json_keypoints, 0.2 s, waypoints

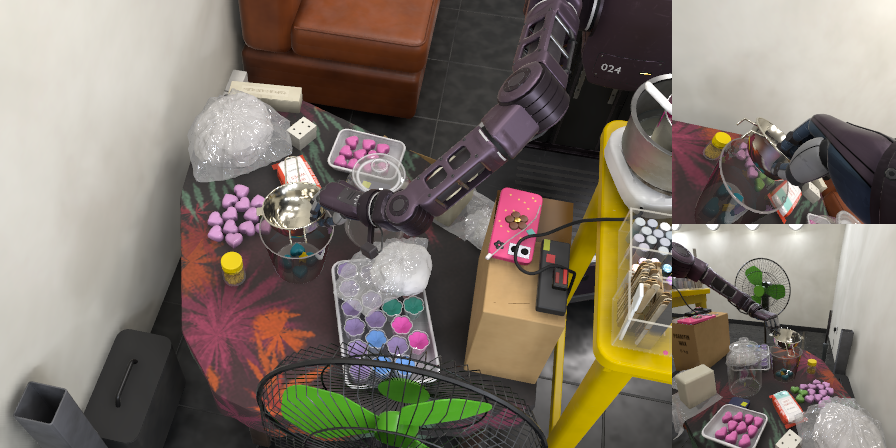R 498 -504 576, -9 -42 -90, -33 -84 43, 0, tips 12 31 105, 20 44 105, 5 43 106, -9 35 48, -18 34 44. Camera 1277 -303 1719, -56 -12 -82, -22 98 0
{"arm": {"points": [508.3, -453.1, 684.6, 501.0, -495.5, 572.1, 494.3, -512.3, 580.6], "thumb": [12.1, 30.6, 104.6], "index": [20.5, 43.6, 105.5], "middle": [4.5, 42.7, 106.0], "ring": [-8.8, 35.3, 48.0], "little": [-18.0, 34.4, 43.7]}}

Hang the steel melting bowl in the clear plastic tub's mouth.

{"arm": {"points": [506.6, -453.6, 672.6, 499.1, -496.0, 560.1, 492.3, -512.8, 568.6], "thumb": [12.7, 38.8, 102.3], "index": [18.8, 39.9, 104.1], "middle": [4.4, 37.5, 103.2], "ring": [-9.0, 35.5, 47.7], "little": [-17.2, 33.4, 44.5]}}
